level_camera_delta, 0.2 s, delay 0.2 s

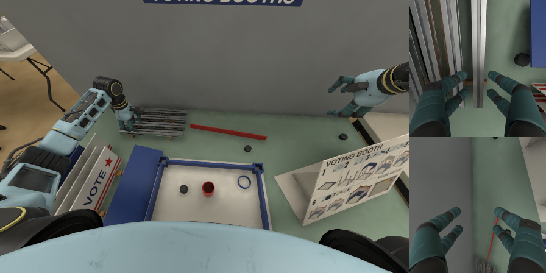R 425 298 335, 11 85 52, -6 52 -85, 56, tips 19 -37 131, 19 36 131, -19 36 131, -19 -36 131. L -346 530 418, 0 100 0, -7 0 -100, 34, tips 19 25 131, 19 -25 131, -19 -25 131, -19 25 131. Base. Camera 609, 0 83 56, 100 0 0

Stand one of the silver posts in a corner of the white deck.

R500500500500500500501t500499500i500500500m500500500r500499500 L499535496500499500501t500500500i500501500m500501500r500499500 B500500500
